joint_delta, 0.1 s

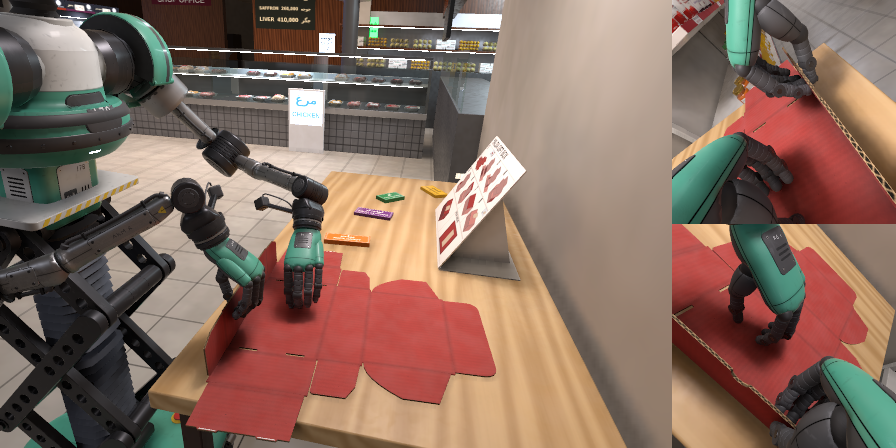R joints 6 14 -31 120 3 -92 25, 376 -69 55, -20 -3 -98, 97 16 -20, 0, tips 16 40 121, 22 54 123, 4 52 123, -12 53 122, -27 55 109. L joints 35 28 -47 86 71 -64 -53, 459 36 19, 3 -5 -100, -11 99 -5, 31, tips 15 -24 125, 21 -70 126, 4 -70 125, -12 -71 122, -27 -73 109. Torso joints 302. Base. Camera 649 -659 487, -15 91 -39, 98 18 4

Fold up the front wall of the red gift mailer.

R496501497490499510501500t502522490i498487494m501494498r500497500l500497500 L500517510526510483515491t501495500i500507500m500505500r500505500l500505500 B500500500
